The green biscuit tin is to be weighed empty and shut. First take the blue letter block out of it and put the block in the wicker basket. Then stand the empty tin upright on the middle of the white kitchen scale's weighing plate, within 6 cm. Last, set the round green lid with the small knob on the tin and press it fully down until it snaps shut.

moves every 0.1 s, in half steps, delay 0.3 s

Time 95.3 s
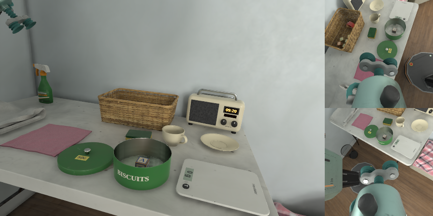C517 R527476282463573558585501553040e530448174 L405495382565574519494530405040e405418323

hold
L512504509499500502500
L531512526499500504500
L556524536498500509500
L577534537497500513500
L589538528495500515500e591522520
L592538515495500515500e598526508
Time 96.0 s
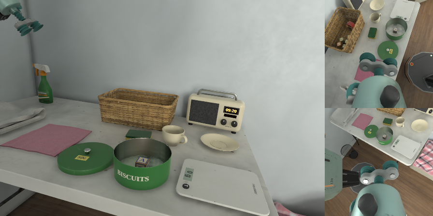C517 R527476282463573558585501553040e530448174 L412497387562576518493528404040e411419327

L594540505496500517500
L594540496494500520500
L594540488494500520500
L593540484494500520500
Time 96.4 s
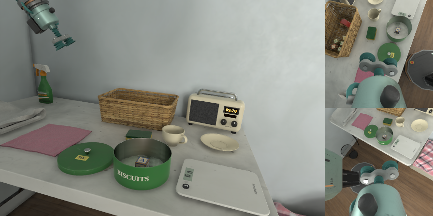C517 R527476282463573558585501553040e530448174 L432506391552584515490523403040e431425329

L592540480494500520500e567528460
L591542478494500520500e558528460
L587546477494500520500e564538464
L585550478494500520500e551534472
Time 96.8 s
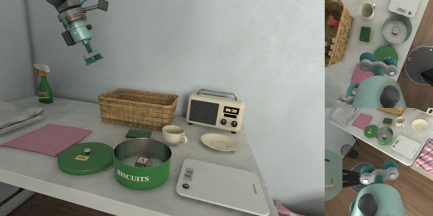C517 R527476282463573558585501553040e530448174 L453515388537592511486517402040e450432321

L581558479494500520500e527520483
L574564481494500520500e512512499
L566570482494500518500e508512517
L558578484496498517500e509516531
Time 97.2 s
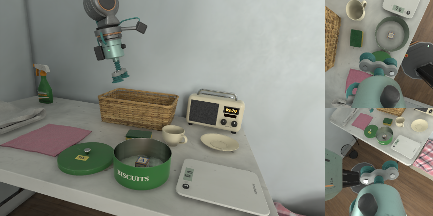C517 R527476282463573558585501553040e530448174 L472527383522597506484510402040e460439316

L547586489495500515500e512522542
L537592491495500515500e523538544
L523586494497500513500
L511572495498500509500
